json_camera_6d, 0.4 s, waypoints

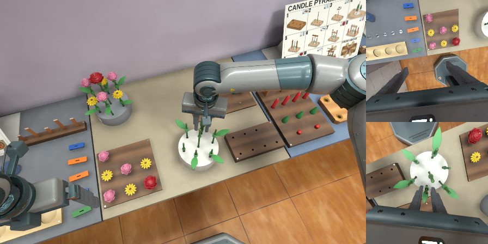R 66 18 762, 2 48 88, -98 -16 11, 26. L -281 215 516, 3 48 87, 96 -27 12, 128. Base. Camera 793, -2 -48 -88
{"right": {"position": [0.066, 0.018, 0.762], "rotation": [-0.188, 0.862, -0.471, -0.982, -0.157, 0.106], "gripper": 0.026}, "left": {"position": [-0.281, 0.215, 0.516], "rotation": [-0.293, -0.833, 0.469, 0.956, -0.269, 0.120], "gripper": 0.128}, "base": [0.000, 0.000, 0.000]}

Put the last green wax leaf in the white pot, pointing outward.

{"right": {"position": [0.088, -0.027, 0.744], "rotation": [-0.301, 0.839, -0.453, -0.953, -0.256, 0.160], "gripper": 0.026}, "left": {"position": [-0.281, 0.215, 0.516], "rotation": [-0.293, -0.833, 0.468, 0.956, -0.268, 0.121], "gripper": 0.128}, "base": [0.000, 0.000, 0.000]}
